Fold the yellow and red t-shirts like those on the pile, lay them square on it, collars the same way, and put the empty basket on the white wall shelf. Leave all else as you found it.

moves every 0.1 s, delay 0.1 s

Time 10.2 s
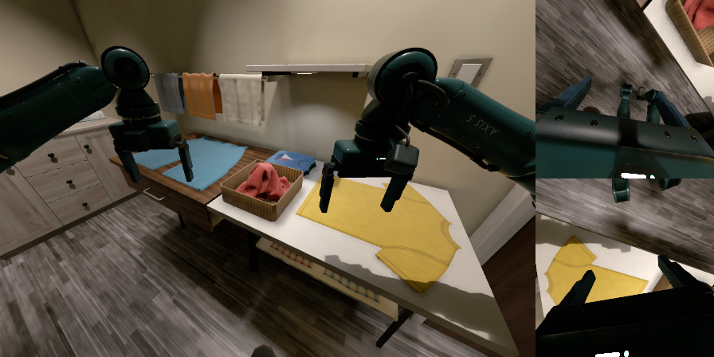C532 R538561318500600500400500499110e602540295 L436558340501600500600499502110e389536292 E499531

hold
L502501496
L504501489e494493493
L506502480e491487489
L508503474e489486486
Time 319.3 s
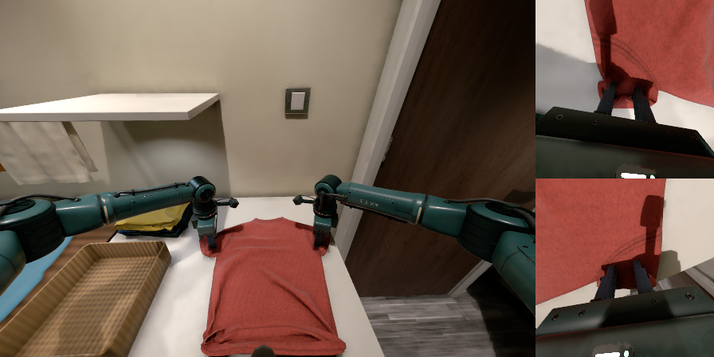C532 R541629355501600500529500596030e591561302 L449629354500600501519501402030e400557300 E499531

R518500494 L481500496
R516500494 L483500496
R514500495 L486500497
R512500496 L488500497
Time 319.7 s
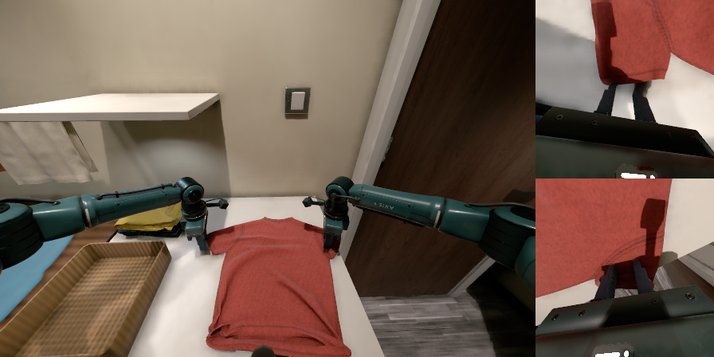C532 R548629353501600500529500596030e597560299 L442629352500600500519500402030e395557297 E499531

R509498497 L491498497
R507496498 L494495498
R506490499 L496490498
R505486499 L497486498
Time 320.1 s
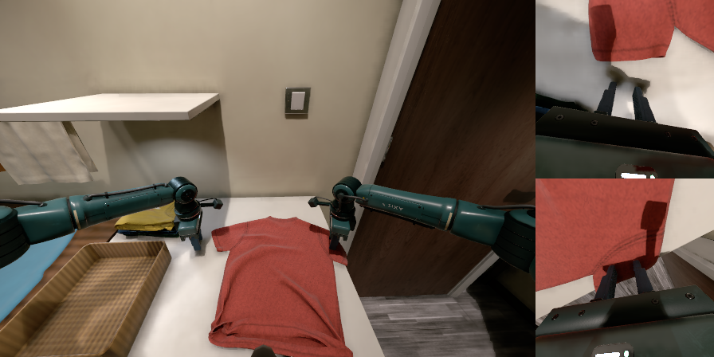C532 R552627352501600500529500596030e600560296 L438627351500600500519500402030e392556295 E499531

R503483498 L497483499
R502483499 L498483499
R501485500 L499486499
R501489500 L499489500
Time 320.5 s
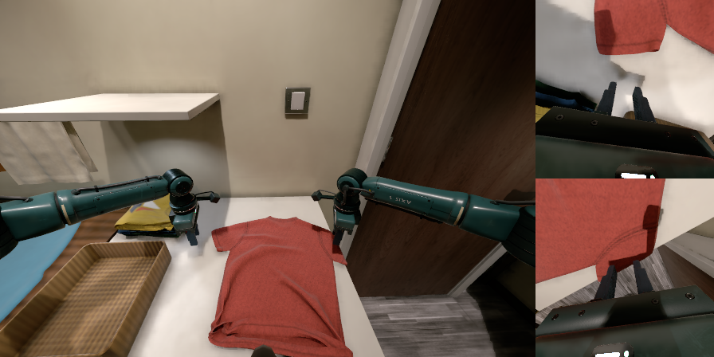C532 R553620351501600500529500596030e602557295 L437620351500600500519500402030e390553294 E499531

R500494500
R500498500 L500498500
hold
hold
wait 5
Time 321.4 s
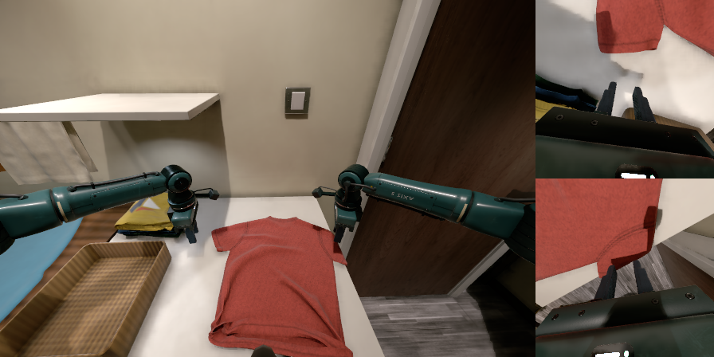C532 R553618351501600500529500596030e602556295 L437618351500600500519500402030e389552293 E499531

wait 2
R500500499500500500505 L501500500500501501504
R500499496500503500500 L504499501500504501500
R499497492500506500504 L509497501500508500500e505496504
R498495487500509500500 L513496502500512500500e507494506
R496495484500511500504e507495495 L516496502500515500500
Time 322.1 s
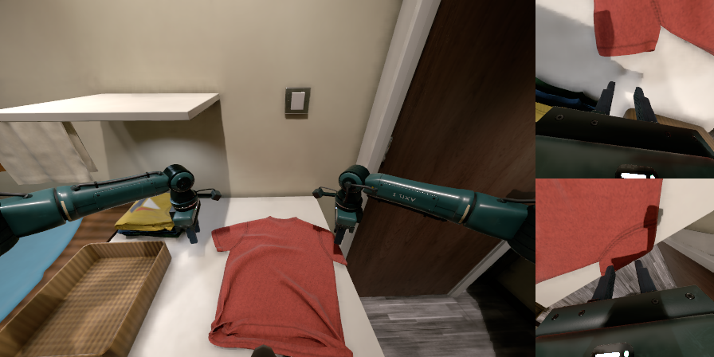C532 R553618349501600500533500594036e603556294 L439618351500600500514500401034e391552294 E499531

R496496482500511500500 L517497501500516500500
R495494483500511500503 L517495502500516500500
R495496482499512500500 L517498501500516500504
R494496483499512500504 L518497502500516500503
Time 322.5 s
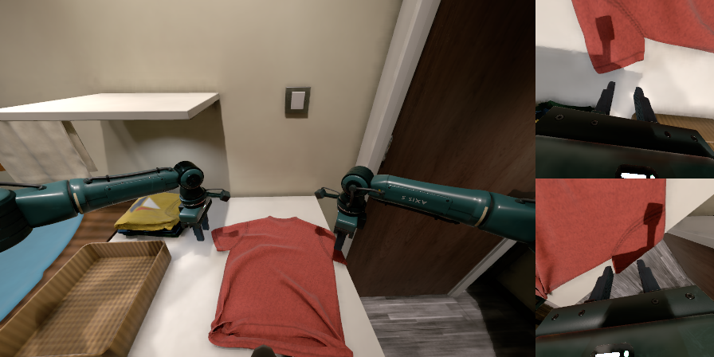C532 R551615342501600500548500588043e606554292 L446616352500600500491500400034e395550298 E499531

R493496483500512500500 L518498501500516500500
R491497482500511500503 L518498501500515500500
R491497483500511500500 L519498501500515500500
R491498483500512500504 L518498502500516500500
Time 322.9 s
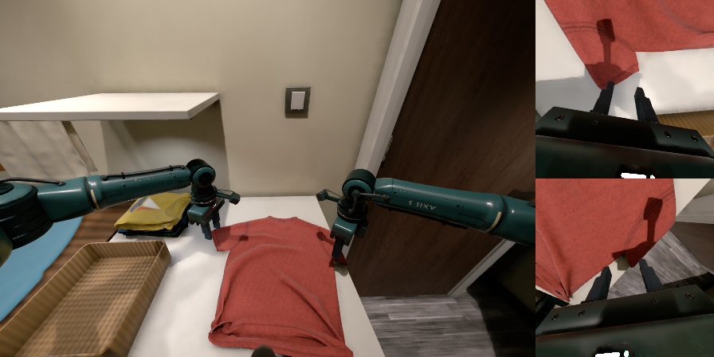C532 R548614335501600500563500578050e608553290 L453615352500600501468500405037e400550301 E499531

R490498483500512500500 L518499502500516499506
R489498483499511500504 L519500501500516499504
R488499484499511500500 L519500501500516500500
R488500484500512500504 L519500501500516500500
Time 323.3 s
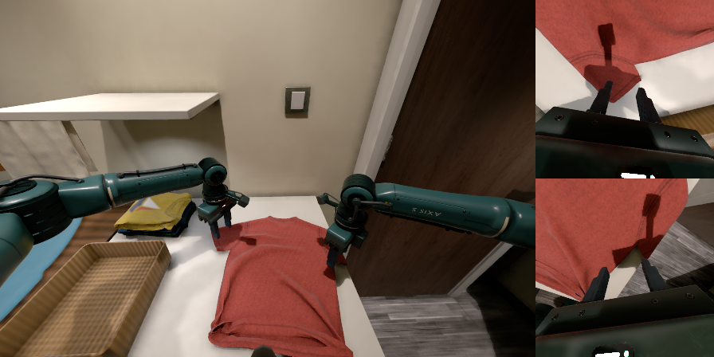C532 R544613328501600500575499566058e608553290 L461614353500600500447501415041e405550303 E499531

R487500483500512501500 L519500501500515500500
R486500483500512501505 L519500501500515500504
R484500484500511500500 L519501502500516500500
R483501484499511500504 L519501501500516500500
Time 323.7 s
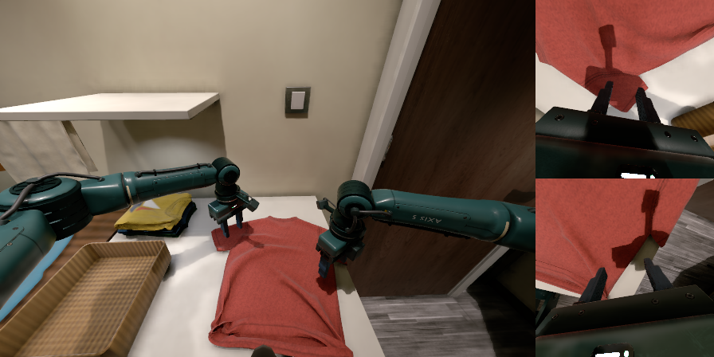C532 R538613321500600500586500552067e607554291 L469614353500600500429500430044e411551306 E499531

R483501483499512500500 L519501501500516500500
R483501482500512500505 L520501501500516500504
R481501482500511500500 L520502501500516500500e518499505
R480501482499511500504 L520502501500516500500e516499503
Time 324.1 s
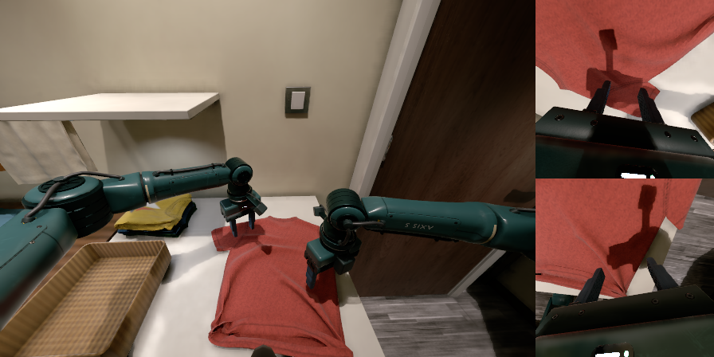C532 R531613314500600500593500536076e603556294 L478615354500600500414500449049e418552308 E499531

R481502482499512500500 L520502501500515500500e517501503
R481502482500512500505 L520503501500515499504e517502503
R480502481500512500500 L520504500500516500500
R479502481500511500504 L521504500500516500500
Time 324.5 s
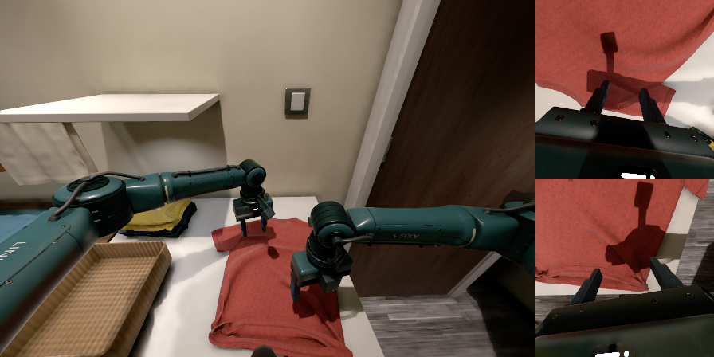C532 R523615306501600500598499520085e597558299 L486616354500600500405500469053e426553310 E499531

R480502481500511500500 L522504500500516500500
R480502481500511500505 L522504501500515499504
R480504480499510500500 L522507500501513499500
R480506481499508500504 L522512499501511500500
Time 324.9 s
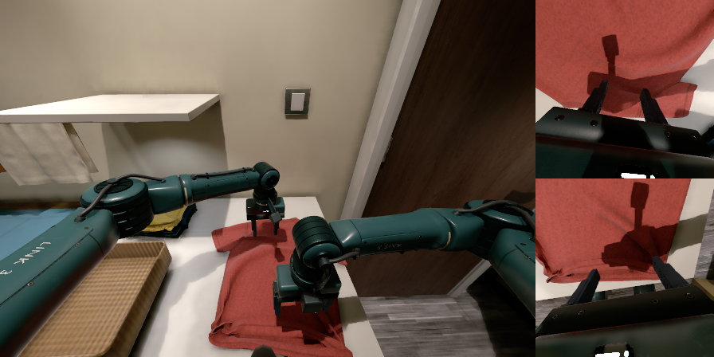C532 R514616298501600500600499504094e588561303 L495618354500600500400500493057e435554311 E499531

R481509482500506500500 L522520499500508500500
R482511482500505501503 L521525499500506500503
R486511485 L517523499500504500500
R490508489500502500500 L513517499500503500500
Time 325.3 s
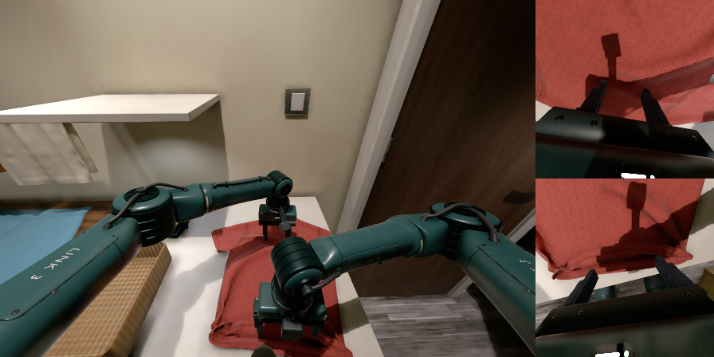C532 R506620291501600500600499493101e579565307 L504626354500600500400500506060e445559310 E499531

R494504494 L507510499
R498501498500501500500e497498502
hold
hold
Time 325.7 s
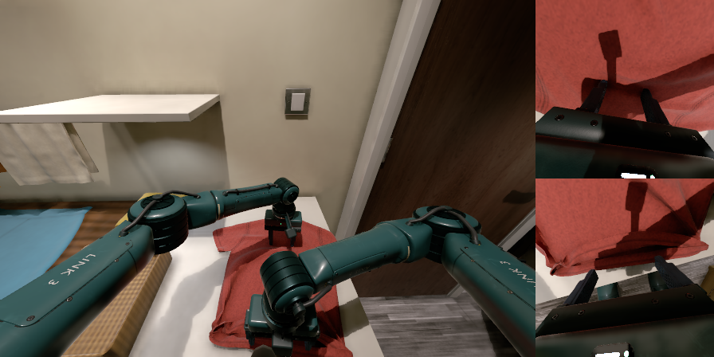C531 R503622288501600500600499491101e575567308 L508630354500600500400500508060e449562310 E499531

hold
hold
R500503502
R500507503500501500500
R500510504500502500500
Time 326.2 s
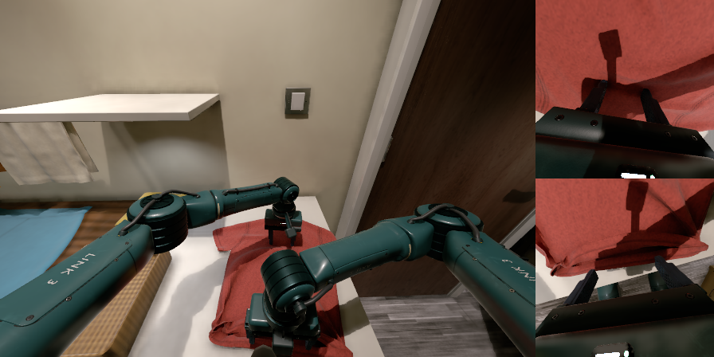C531 R503622288501600500600499491101e575566308 L508629354500600500400500508060e449561309 E499531

R499512504500502500500
R499512504500502500500
R499511504500502500500
R500508504500502500500
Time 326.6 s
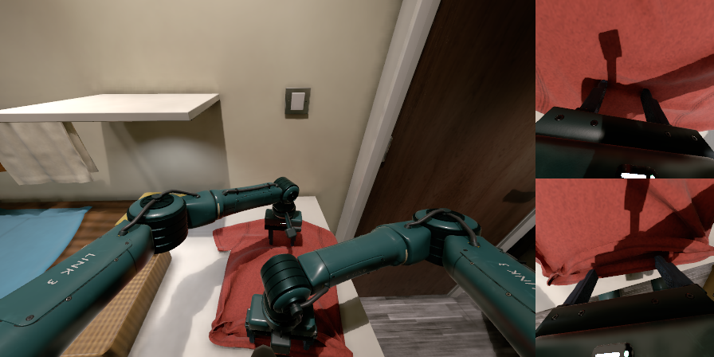C531 R503626289501600500599499488101e575569307 L508629354500600500400500508060e449561309 E499531

R500506502
R500504501
hold
hold
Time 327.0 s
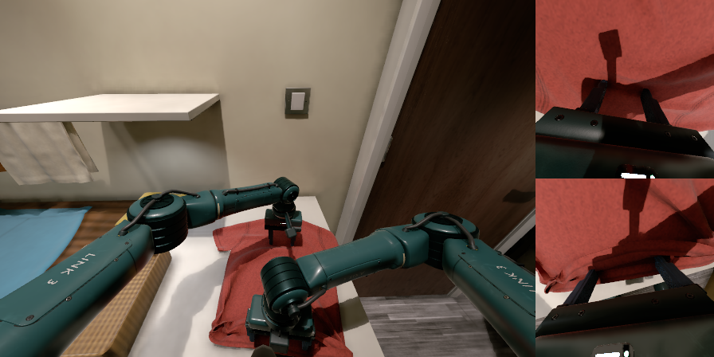C531 R503629290501600500599499487101e575570307 L508629354500600500400500508060e449561309 E499531

hold
R501500496
R502500491
R503500486
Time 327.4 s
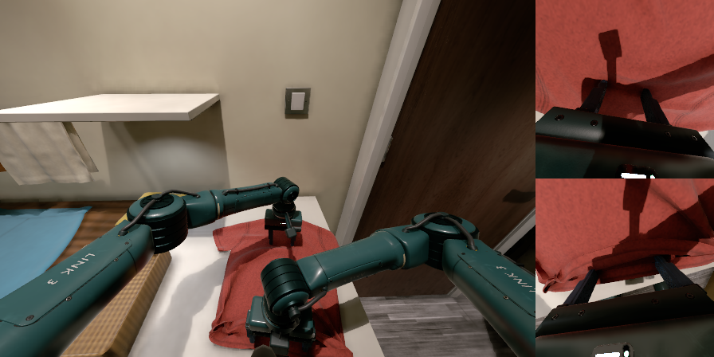C532 R503629289501600500599499487101e575570307 L508629354500600500400500508060e449561309 E499531

R503500483
R504500481499501500500
R504500480
R504499479
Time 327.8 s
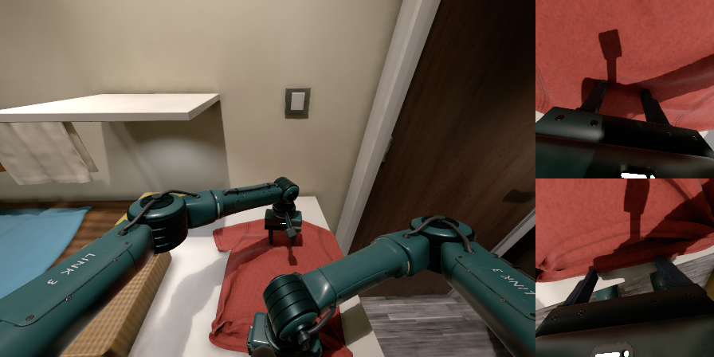C532 R504629282501600499599499486101e575572306 L508629354500600500400500508060e449561309 E499531

R504499479
R503499485
R501497492
R500489499
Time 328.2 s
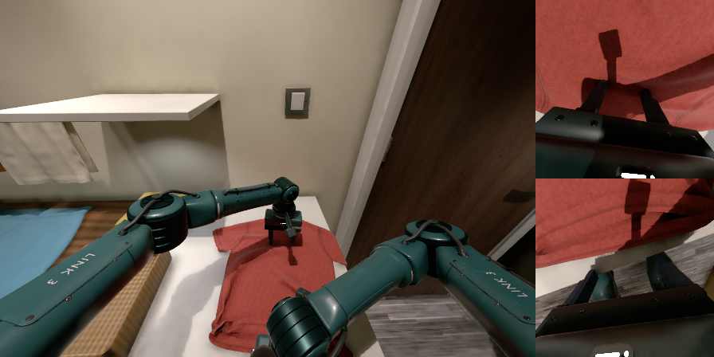C531 R505629275501600500599499486101e574574306 L508629354500600500400500508060e449561309 E499531

R499483505e499487505
R499482509
R498485510
R499492511
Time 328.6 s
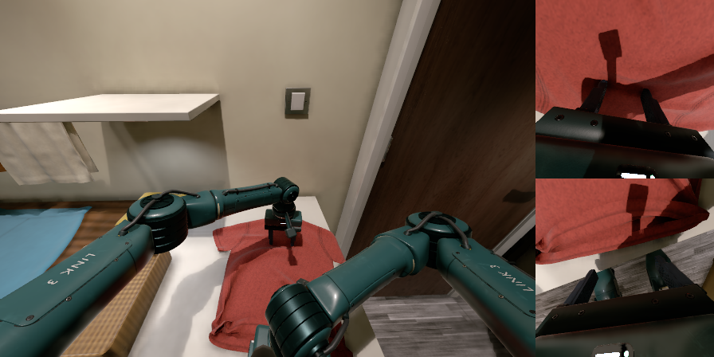C531 R505622276501600499599499486101e573570307 L508629354500600500400500508060e449561309 E499531

R499498512
R498500513
R497500514
R497501516
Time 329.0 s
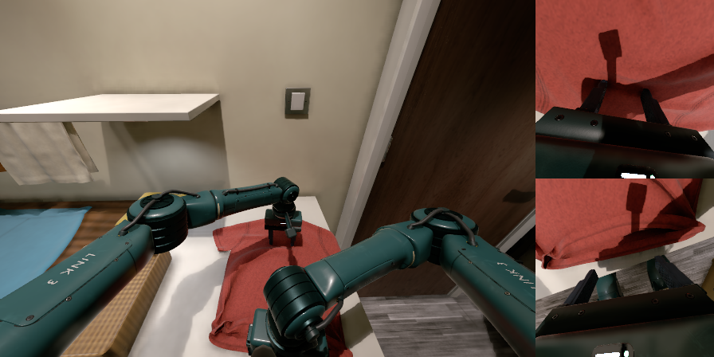C531 R504621281501600499599499486101e574568308 L508629354500600500400500508060e449561309 E499531

R498501517
R498501518
R497500520
R497500521
